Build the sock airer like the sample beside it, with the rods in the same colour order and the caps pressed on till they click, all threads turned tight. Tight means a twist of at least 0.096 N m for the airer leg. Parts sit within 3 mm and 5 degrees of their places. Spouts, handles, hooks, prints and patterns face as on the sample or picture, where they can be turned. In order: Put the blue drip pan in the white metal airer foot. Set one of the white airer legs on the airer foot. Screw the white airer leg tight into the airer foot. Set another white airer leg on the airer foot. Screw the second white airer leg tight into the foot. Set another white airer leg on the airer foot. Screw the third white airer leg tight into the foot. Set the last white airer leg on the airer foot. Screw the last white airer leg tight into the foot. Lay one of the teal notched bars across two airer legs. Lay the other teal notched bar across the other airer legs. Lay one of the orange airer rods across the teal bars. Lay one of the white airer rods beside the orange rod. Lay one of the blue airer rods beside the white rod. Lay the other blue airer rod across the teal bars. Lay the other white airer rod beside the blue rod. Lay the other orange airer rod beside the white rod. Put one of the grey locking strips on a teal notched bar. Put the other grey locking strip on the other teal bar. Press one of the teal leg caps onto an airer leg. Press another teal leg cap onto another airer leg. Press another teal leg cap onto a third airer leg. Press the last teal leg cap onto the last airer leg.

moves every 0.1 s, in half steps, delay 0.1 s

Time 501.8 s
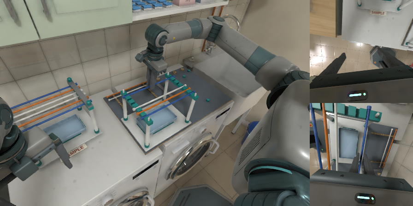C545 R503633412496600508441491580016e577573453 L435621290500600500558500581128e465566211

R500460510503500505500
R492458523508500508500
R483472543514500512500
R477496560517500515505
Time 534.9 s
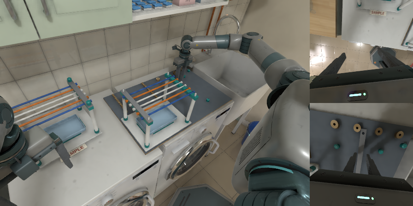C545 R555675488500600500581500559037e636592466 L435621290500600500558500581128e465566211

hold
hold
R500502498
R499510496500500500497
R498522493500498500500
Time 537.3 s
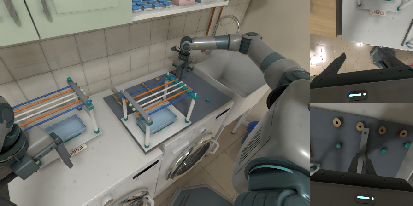C545 R553672484500600501580500560021e636591466 L435621290500600500558500581128e465566211

R495400404500498500500
R494400398
R493402393500498500500
R494404391
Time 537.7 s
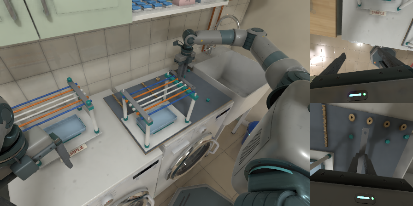C545 R552657469499600501580500560021e638586466 L435621290500600500558500581128e465566211

R492404391
R490404390500500500500
R488404390e463454501
R486404391498498500500e451454500
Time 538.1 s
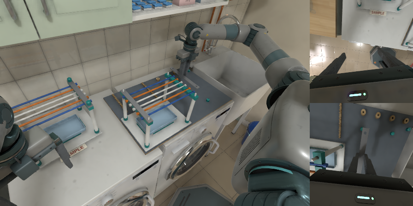C545 R551642451499600502580500561021e635580466 L435621290500600500558500581128e465566211

R481404392e441448498
R477406391
R468418389497500497500
R461434390
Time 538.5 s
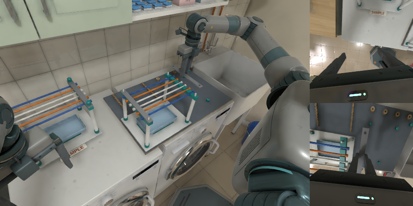C545 R547627435499600501579500561021e625572466 L435621290500600500558500581128e465566211

R459460401497502497500
R460484418496502499500
R472504446
R485516469
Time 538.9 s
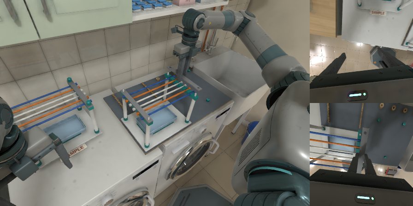C545 R540623421501600500580499560021e612568464 L435621290500600500558500581128e465566211

R495516486498502500500
R501510496
hold
hold
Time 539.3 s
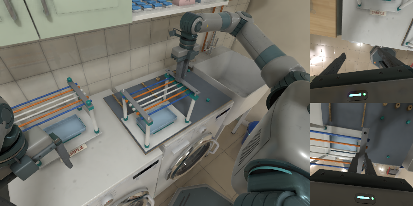C545 R539625419501600499580500560021e611569464 L435621290500600500558500581128e465566211

hold
hold
hold
R504498501
hold
R506498501
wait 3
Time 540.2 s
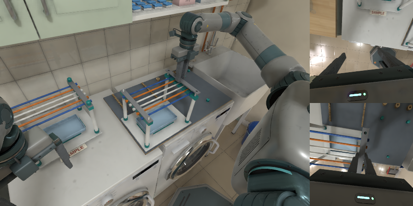C545 R540625419501600499580500560021e611569464 L435621290500600500558500581128e465566211

hold
R502502500
R500506500
R500512500
R502518500
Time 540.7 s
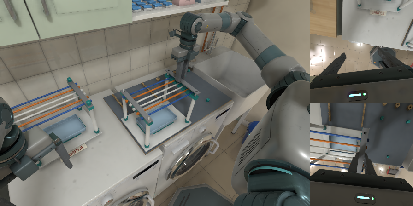C545 R539626419501600499580500560021e611570464 L435621290500600500558500581128e465566211

R502522499
R502522499
R502516499
hold
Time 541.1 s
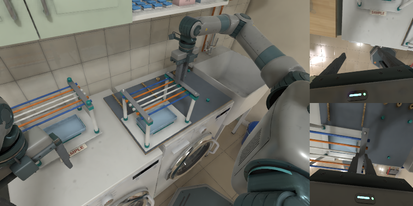C545 R539629419501600499580500560021e611571464 L435621290500600500558500581128e465566211

hold
hold
hold
R504498501500500502510
R504498501500500502507
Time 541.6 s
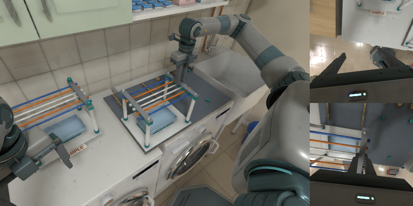C545 R539630419501600499580500560030e611572464 L435621290500600500558500581128e465566211

hold
hold
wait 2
R502488500
R503478503502498500500
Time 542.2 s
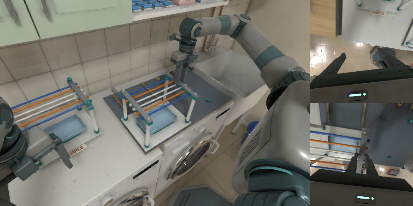C545 R539630419500600499580500560028e611572464 L435621290500600500558500581128e465566211

R510468517502488499500
R520468536505474497500
R532480563507454496500e540496506
R538498588510438494500e548504506
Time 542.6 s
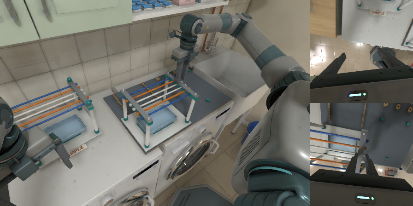C545 R541626423501600501575499566028e614570464 L435621290500600500558500581128e465566211

R536530604510424492500
R526558611511416488503
R510580612510414486500
R494590608506414485500
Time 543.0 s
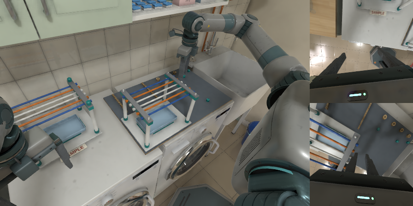C545 R546630438504600507543492590031e621575466 L435621290500600500558500581128e465566211

R478594604504416483500
R467596599500418482503
R460596597498420481500e447536497
R455594598497422481500e437534495
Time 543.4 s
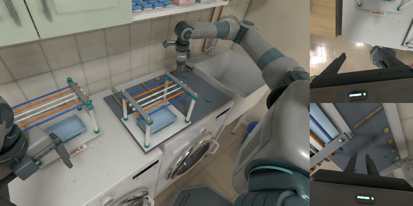C545 R542645455510599511498489599034e618582466 L435621290500600500558500581128e465566211

R455594598495424478500e432534491
R454594594495428478500e418534488
R459592583497436481500
R465586566498448483500
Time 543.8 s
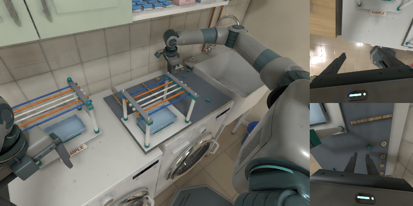C545 R535660470517598513458496591034e607587464 L435621290500600500558500581128e465566211

R477568544499464489500
R486550523499480494500
R496530509
hold
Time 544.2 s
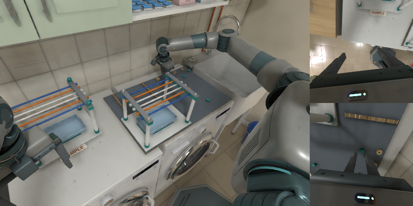C545 R531671477521597515441501581034e601591463 L435621290500600500558500581128e465567211

hold
hold
hold
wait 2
R500498498
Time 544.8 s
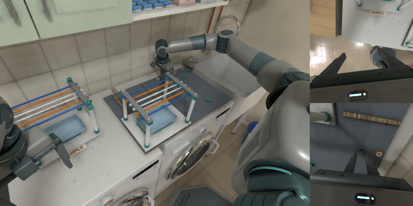C545 R531673478521597515441500581034e601591463 L435621290500600500558500581128e465567211

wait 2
R500504498
R502514499500500500497
R503528497
R505540497
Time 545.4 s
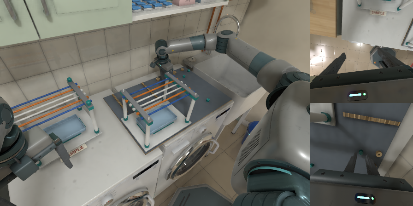C545 R530674477521597515441500581031e600592463 L435621290500600500558500581128e465567211

R504540499
R502532499
R502518500
hold
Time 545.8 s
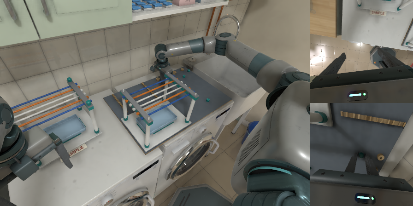C545 R531680477521597515441500581031e600595462 L435621290500600500558500581128e465567211

hold
hold
R502498499500498500469
hold
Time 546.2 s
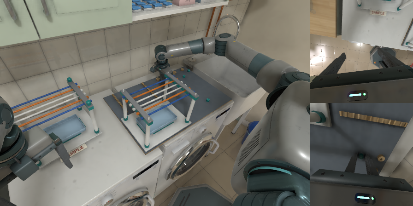C545 R531680477521597515441500581031e600595462 L435621290500600500558500581128e465567211

hold
hold
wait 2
R502488500
R500474498
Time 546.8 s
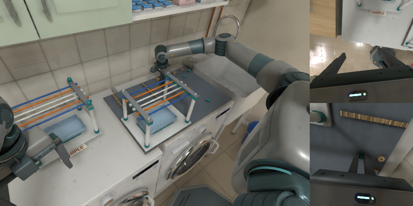C545 R531680477521597516440500580019e600595462 L435621290500600500558500581128e465567211

R494448490500494502500
R485426478497484503500
R467406459495470505500
R453400439494458507500
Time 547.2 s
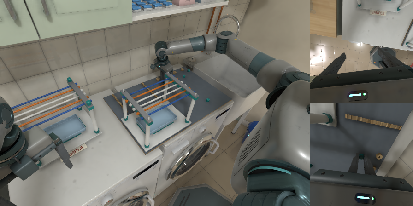C545 R528671475518597516435500576019e600591463 L435621290500600500558500581128e465567211

R441400422494450507500
R436408410496446507500
R433414403499448506500
R435422397501448504500
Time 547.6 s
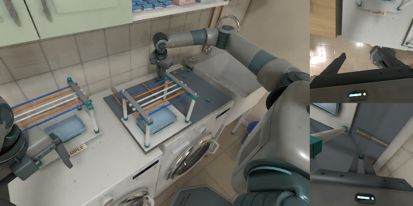C545 R518656462510598518416499555019e596584462 L435621290500600500558500581128e465567211

R434426391503452505500e438458476
R435430387507452506500
R438434386509454506500
R438436384509454506500
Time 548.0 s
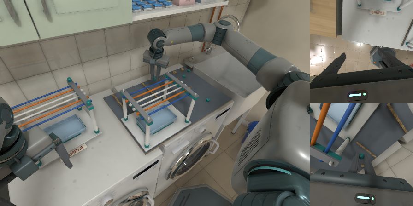C545 R508645444502597523405495530019e587577458 L435621290500600500558500581128e465567211

R440438384509456504500
R438436386507456504500
R435432389508458502500
R432430392506458499500
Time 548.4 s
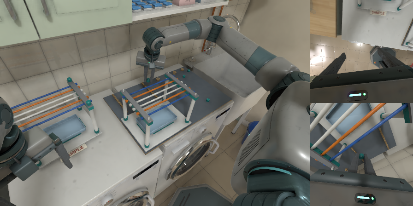C545 R497635426494596527401492506019e575571452 L435621290500600500558500581128e465567211

R429430394505460497500
R425434397503460495500
R418442399502458492500
R414454405499458489500
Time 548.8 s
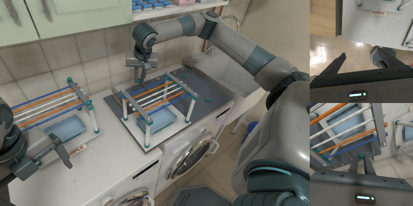C545 R485624410491596527401495484019e561564441 L435621290500600500558500581128e465567211

R420474416498462491500
R432492432496468491500
R455510456497478495500
R477518476
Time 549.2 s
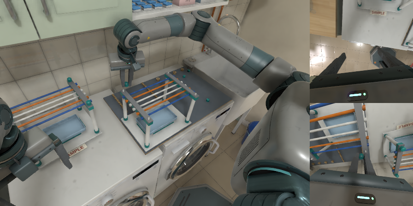C545 R473622398491597524406500466019e549563430 L435621289500600500558500581128e465566211

R492516492500494500500
hold
hold
R502500499
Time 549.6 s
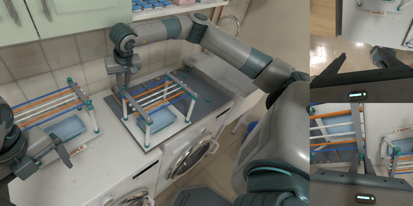C545 R472624397491597524407500463019e548564429 L435621290500600500558500581128e465566211

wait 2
R504498501
hold
R505498503
hold
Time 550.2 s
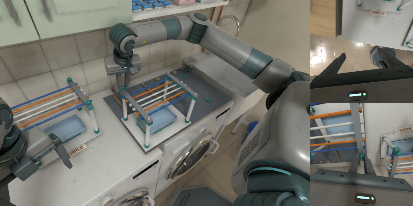C545 R472624396491597524407500463019e548565429 L435621290500600500558500581128e465566211

R505498503
hold
hold
hold
hold
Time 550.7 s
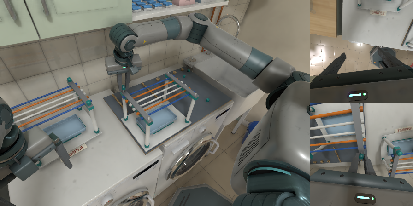C545 R472624397491597524407500463019e549565429 L435621290500600500558500581128e465566211

R504500499
R504506499
R504510499
R504514499
R504514501
hold
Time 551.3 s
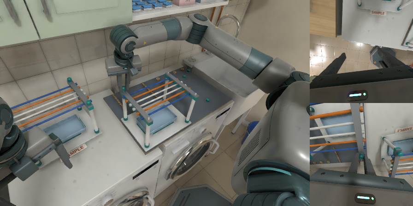C545 R472626397491597524407500463019e548566429 L435621290500600500558500581128e465566211

hold
R504500501
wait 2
R504504501
R504510501
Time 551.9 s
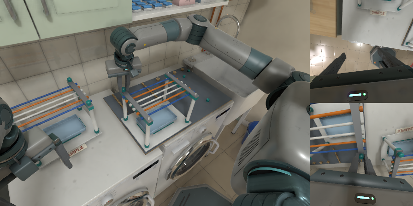C545 R472627397491597524407500463019e548566429 L435621289500600500558500581128e465566211

R503516503
R503522503
R503528505
R501532504
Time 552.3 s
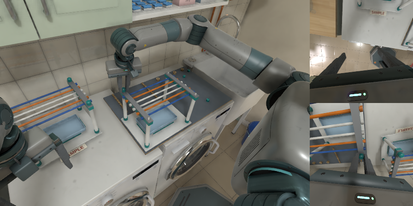C545 R472628397490596524407500463019e548567429 L435621289500600500558500581128e465566211

hold
hold
hold
R503522505
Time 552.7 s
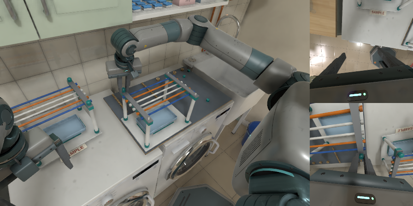C545 R472628397490596525407500463019e548567429 L435621289500600500558500581128e465566211

R503512503
R504502501
R506494501
R506492501
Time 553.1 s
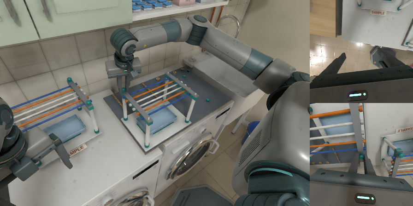C545 R472628397491597524407500463019e548567429 L435621290500600500558500581128e465567211

hold
hold
R504496499
hold
hold
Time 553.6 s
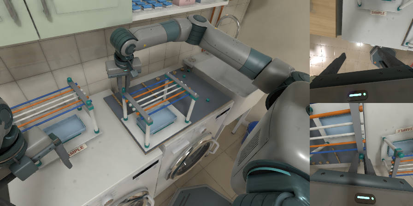C545 R472628397491597524407500463019e548566429 L435621290500600500558500581128e465566211

hold
R504496499500500500513
hold
hold
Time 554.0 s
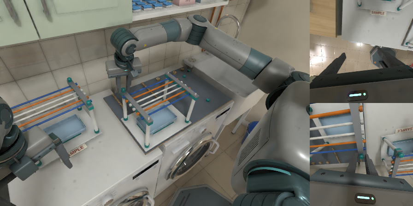C545 R472627397490597524407500463032e549566430 L435621290500600500558500581128e465566211

R504500501
hold
hold
hold
hold
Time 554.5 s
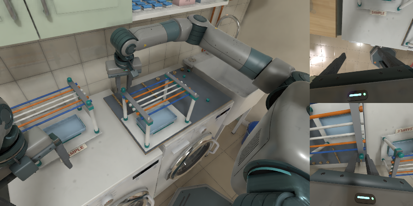C545 R472627397490597524407500463032e548566429 L435621290500600500558500581128e465566211

hold
hold
hold
R504498499
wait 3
R502484500
R504470501
R508458502500502500500
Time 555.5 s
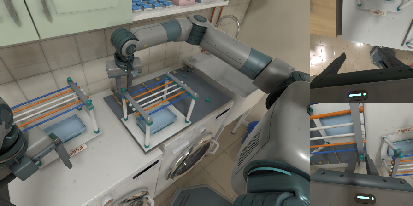C545 R472627396490597524407500463032e549565429 L435621290500600500558500581128e465566211

R519454507498504500500
R543460517498510500500
R571466528496516501500
R604478538496524501500e570466557
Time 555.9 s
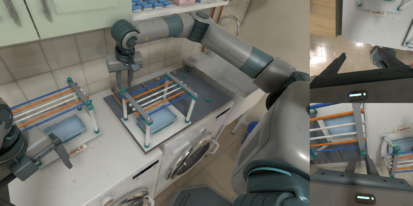C545 R475620398491597524406500466032e552562432 L435621289500600500558500581128e465566211

R626484548494530501500e592466570
R639490553494532501500e604468573
R645496554494534501500e611488577
R647500555494534501500
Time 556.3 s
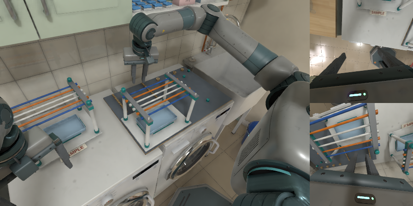C545 R494618405493597522402498481032e568557444 L435621290500600500558500581128e465567211

R647504555494534499500
R647508557496534499500
R647512557496534499500
R645518556496534499500
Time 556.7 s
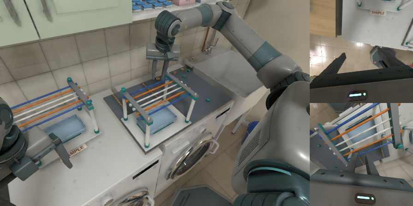C545 R516619414497598520400497499032e587558455 L435621290500600500558500581128e465567211

R645522554496534499500e631520547
R643530554499532498500
R641538553499532498500
R638548551499532498500
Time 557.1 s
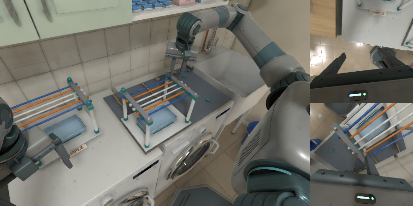C545 R539622423500598519402497517032e609562462 L435621290500600500558500581128e465567211

R634558548499532498500
R629568546499530498500
R625578543499530498503e630554507
R622586540499528498500
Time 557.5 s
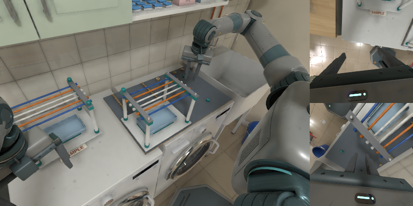C545 R559632430504598518406498533033e630571465 L435621290500600500558500581128e465567211

R618590539500528498500
R615594537501528496500
R612596538501528496500
R609598535501526496500
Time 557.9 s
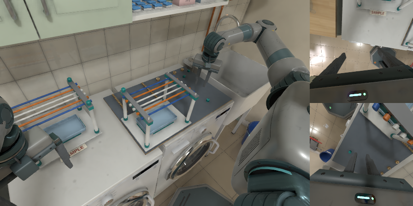C545 R578646437508598517412499548035e650580464 L435621290500600500558500581128e465567211

R605602534503524497500
R590602528503522497500
R571598522502518499500
R546580513
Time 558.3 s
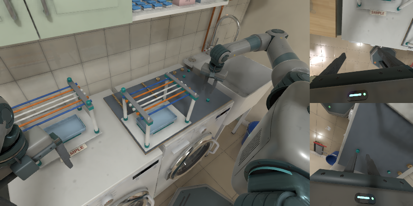C545 R593663442512598516419500559035e666587459 L435621290500600500558500581128e465567211

R525558506
R512534503
hold
R502504499
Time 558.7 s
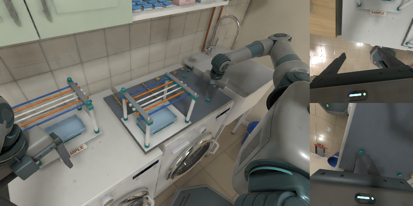C545 R598672444513598516421500562035e668589458 L435621290500600500558500581128e465567211

hold
hold
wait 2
R499498498
hold
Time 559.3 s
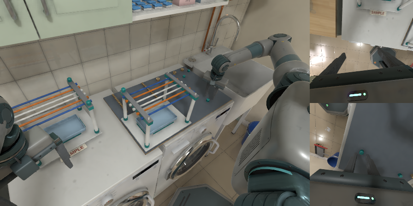C545 R598673444513598516421500562035e668589458 L435621290500600500558500581128e465567211

hold
hold
R500498500
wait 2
R500506498
R502514499500500500497
